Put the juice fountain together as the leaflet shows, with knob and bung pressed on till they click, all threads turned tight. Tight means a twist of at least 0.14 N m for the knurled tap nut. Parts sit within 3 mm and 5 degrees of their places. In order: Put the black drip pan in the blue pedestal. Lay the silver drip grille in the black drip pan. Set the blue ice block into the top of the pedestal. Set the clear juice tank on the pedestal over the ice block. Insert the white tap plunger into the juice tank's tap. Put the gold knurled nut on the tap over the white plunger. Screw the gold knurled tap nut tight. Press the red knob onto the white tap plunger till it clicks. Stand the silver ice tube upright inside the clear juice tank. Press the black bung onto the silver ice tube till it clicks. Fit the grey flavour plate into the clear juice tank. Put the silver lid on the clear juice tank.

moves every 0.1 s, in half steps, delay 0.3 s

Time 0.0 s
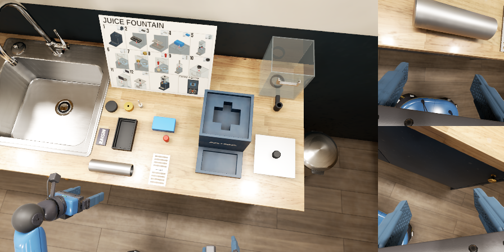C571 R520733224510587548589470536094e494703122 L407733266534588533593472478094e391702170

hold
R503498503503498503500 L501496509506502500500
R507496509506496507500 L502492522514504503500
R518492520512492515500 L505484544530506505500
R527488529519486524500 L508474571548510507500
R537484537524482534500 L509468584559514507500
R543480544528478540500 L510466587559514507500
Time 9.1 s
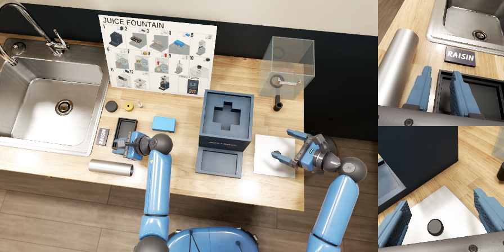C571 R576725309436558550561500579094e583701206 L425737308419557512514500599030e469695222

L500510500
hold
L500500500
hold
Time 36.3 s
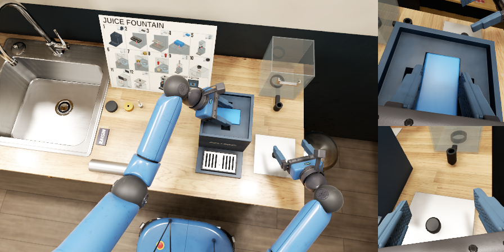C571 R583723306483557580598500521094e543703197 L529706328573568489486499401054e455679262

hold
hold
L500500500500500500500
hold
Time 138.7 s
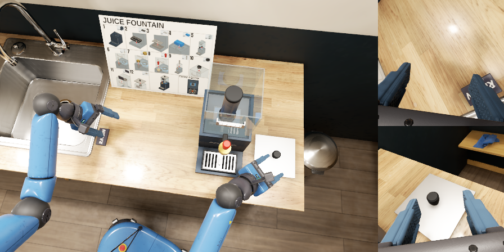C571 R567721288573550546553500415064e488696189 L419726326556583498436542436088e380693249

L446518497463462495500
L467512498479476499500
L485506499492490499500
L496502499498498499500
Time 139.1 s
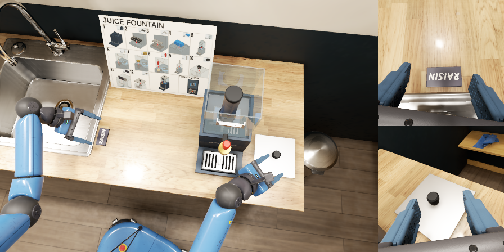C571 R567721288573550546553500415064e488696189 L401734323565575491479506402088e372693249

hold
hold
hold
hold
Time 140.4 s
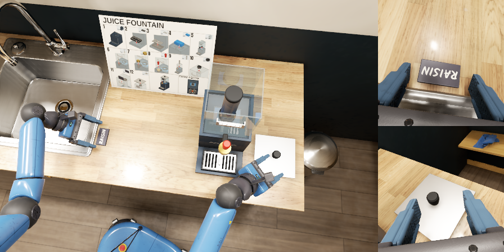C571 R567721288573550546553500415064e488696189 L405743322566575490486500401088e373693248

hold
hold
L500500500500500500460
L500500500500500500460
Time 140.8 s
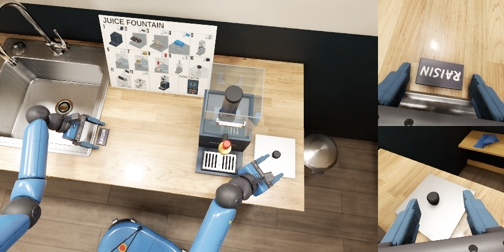C571 R567721288573550546553500415064e488696189 L405746322566575491486500401088e374693248

L500500500500500500460
L500498500500500500460
L500498500500500500490
L500500500500500500490
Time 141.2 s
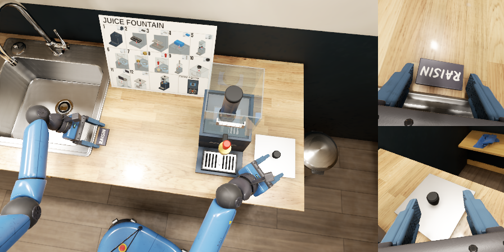C571 R567721288573550546553500415064e488696189 L405746322566575490486500401070e374693248

L500496500500500500490
L500488500
L507476498504502501500
L521460495510506502500
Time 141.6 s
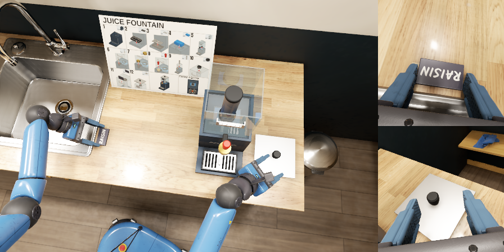C571 R567721288573550546553500415064e488696189 L405745322566575490486500401069e374693249

L543450488518514504500
L567444480525522507500
L587442473531528509500
L598444466534532511500
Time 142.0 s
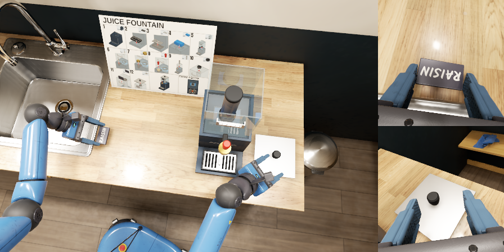C571 R567721288573550546553500415064e488696189 L410738321564577493481507402069e376695245

L601444463536534511500
L600446460538534512500
L601446463540536513500
L602446465541536515500
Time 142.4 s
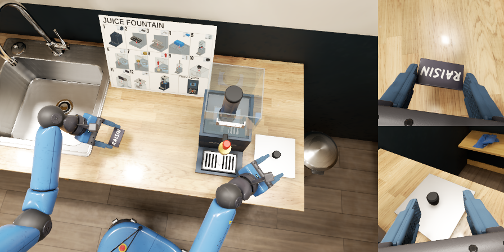C571 R567721288573550546553500415064e488696189 L431725314555583500457528414069e383697239

L601442469541536515500
L601440474543534516500
L601438480544532519500
L602434484545530521500
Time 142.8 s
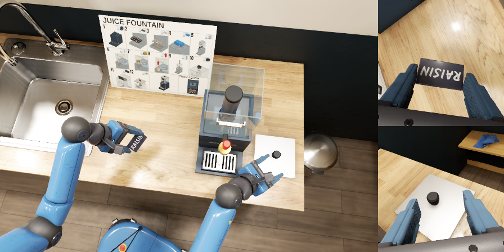C571 R567721288573550546553500415064e488696189 L450715308548587511436543437069e390698236

L600430488545528521500
L598426489545524521500
L595422491544520520500
L595420491541518522500
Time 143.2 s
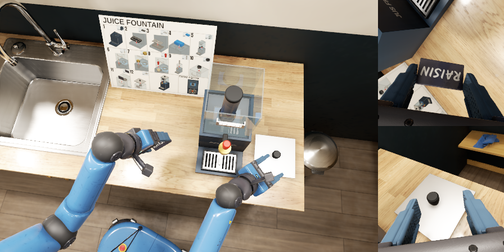C571 R567721288573550546553500415064e488696189 L473701304539587530417547471069e403694237

L591420489537516522500
L590416487534514523500
L590416487531512524500
L590414488529510526500
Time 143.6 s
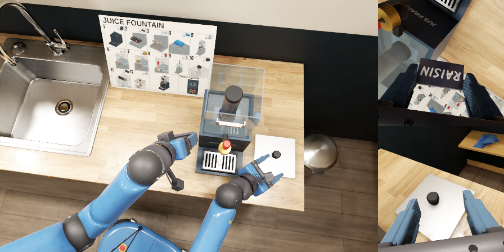C571 R567721288573550546553500415064e488696189 L497682302530579554406535501069e425684237

L581416496524508526500
L568424506520504527500
L551444519516502521500
L531472526510500514500
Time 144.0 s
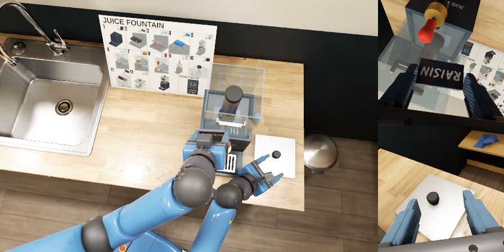C571 R567721288573550546553500415064e488696189 L516663300519571568402514513069e444668235

L516496527504500508500
L504506518501500503500
L499508508
L499504502
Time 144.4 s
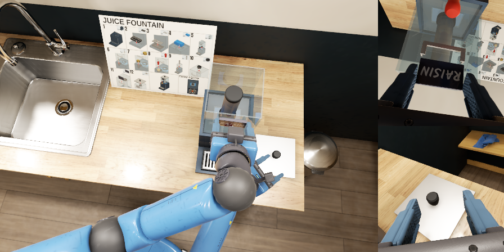C571 R567721287573550546553500415064e488696189 L524656304511567573401500514069e452656236

hold
hold
hold
L499502502
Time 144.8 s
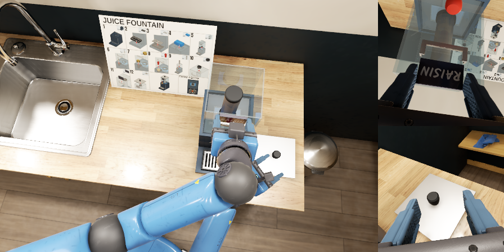C571 R567721288573550546553500415064e488696189 L524657306511567574401500514069e452655237

L500504506
L499506508497500501500
L498508506
L499508502
L500510500
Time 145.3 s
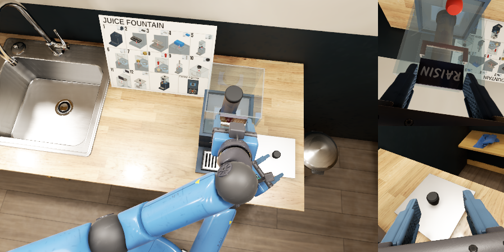C571 R567721288573550546553500415064e488696189 L524658307510567573401500514069e452654237

L500510500
L500512500
L500512500
L498512499
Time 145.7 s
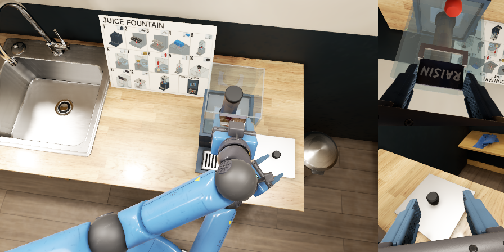C571 R567721287573550546553500415064e488696189 L524660307510568573401499514069e452655237

L498510499
L501510498
L501510498
hold
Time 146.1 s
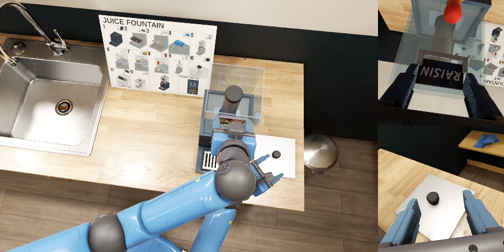C571 R567721288573550546553500415064e488696189 L524662307510568573401499514069e451656237

L498502499
hold
hold
L500502500500500500514
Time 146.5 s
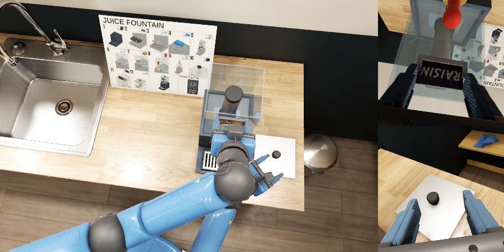C571 R567721288573550546553500415064e488696189 L524664307510568573401499514069e451657237

hold
hold
hold
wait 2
L498498499
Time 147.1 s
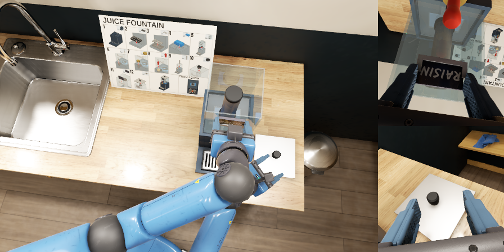C571 R567721288573550546553500415064e488696189 L524664307510567573401499514076e451657237

hold
hold
hold
R507510511500494500490 L498496493
R515522523500488500500 L497492484499500497500
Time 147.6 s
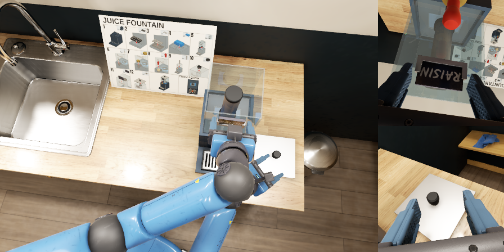C571 R567721288573550546553500415064e488696189 L524664307510567573401499514083e450658237

R524534534500482500500 L498492470494498487500
R527540542500480500500 L499494457487494472500
R521532536500482500500 L493504455477488453500
R512520524500488500500 L484516458469484439500
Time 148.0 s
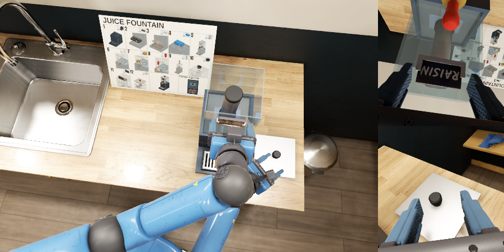C571 R570725292569550552560500420054e491694192 L524663303513568572401504514083e450659235

R505510510500494500500 L467522469461478432500
L453526478453474431500
L441530487448470434500
L430530493444466439500
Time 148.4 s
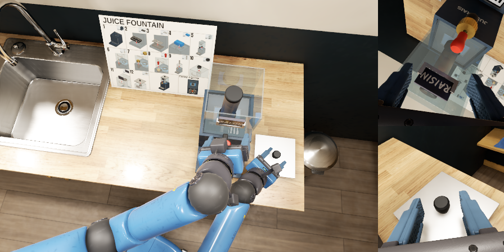C571 R574731298564550558567500426054e495691196 L521666294535572559411546496083e441672234

R500500500 L421530501440464444500
L412530506436464449500
L405530509434462454500
L400528512432460458500
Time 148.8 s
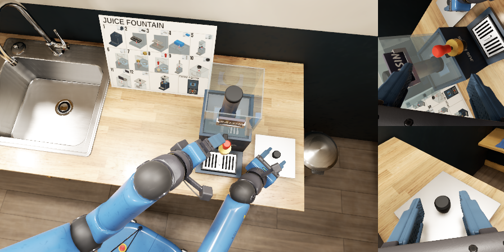C571 R573731298564550558567500426054e495691195 L508671292555571543442570459083e428682236

L394528514432458460500
L394526516430458464500
L401522514435462467500
L415516511444466473500
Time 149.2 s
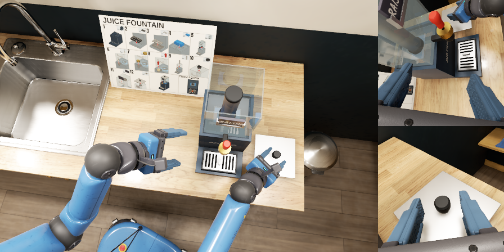C571 R573731298564550558567500426054e495691196 L487678294570566527484551416083e408693237

L438512507458476480500
L463508503474484488500
L483504500489492496500
hold
